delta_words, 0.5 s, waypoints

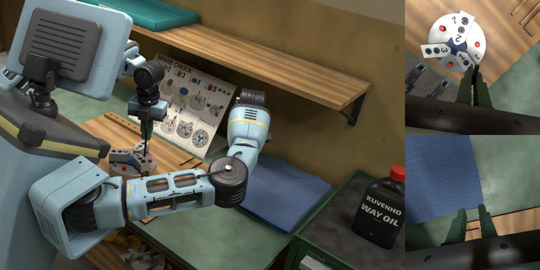R 203 731 1118, 0 100 -1, -65 0 -76, 22. L -99 697 1165, 0 100 3, 98 0 -22, 6. Base. Camera 893, 6 50 86, 99 -11 0

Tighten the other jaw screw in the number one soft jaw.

R right 0 L left 1 down 2 ccw 25 close 6 B500500500
